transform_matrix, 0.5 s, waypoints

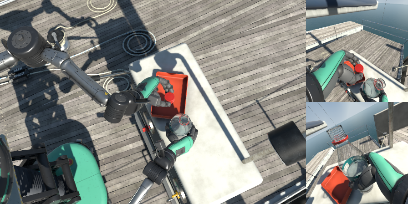R 668 -85 116, 29 81 -51, 94 -34 -1, 61, tips 15 5 124, 21 79 125, 4 82 125, -12 83 121, -28 78 110. L 641 -21 275, 52 -32 -79, -51 -86 0, 27, tips 16 -26 124, 23 -69 125, 6 -67 125, -10 -43 56, -22 -42 51. Camera 471 -287 1065, 14 32 -94, 91 -41 0
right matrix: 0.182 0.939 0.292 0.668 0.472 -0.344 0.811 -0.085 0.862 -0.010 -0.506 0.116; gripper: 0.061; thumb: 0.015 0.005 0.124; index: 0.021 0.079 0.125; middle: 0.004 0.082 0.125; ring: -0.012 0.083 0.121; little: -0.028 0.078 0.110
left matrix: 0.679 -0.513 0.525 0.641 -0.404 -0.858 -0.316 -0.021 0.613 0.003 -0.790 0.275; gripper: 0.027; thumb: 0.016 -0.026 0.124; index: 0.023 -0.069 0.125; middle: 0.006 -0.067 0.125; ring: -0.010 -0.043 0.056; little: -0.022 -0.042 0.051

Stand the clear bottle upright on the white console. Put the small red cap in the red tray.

right matrix: 0.223 0.912 0.343 0.712 0.502 -0.409 0.762 -0.121 0.836 0.003 -0.549 0.114; gripper: 0.046; thumb: 0.016 0.033 0.122; index: 0.021 0.063 0.122; middle: 0.005 0.071 0.123; ring: -0.012 0.079 0.121; little: -0.027 0.077 0.110
left matrix: 0.553 -0.731 0.401 0.665 -0.589 -0.683 -0.433 0.030 0.590 0.003 -0.807 0.175; gripper: 0.012; thumb: 0.017 -0.053 0.115; index: 0.022 -0.055 0.121; middle: 0.006 -0.055 0.120; ring: -0.011 -0.042 0.056; little: -0.021 -0.041 0.051
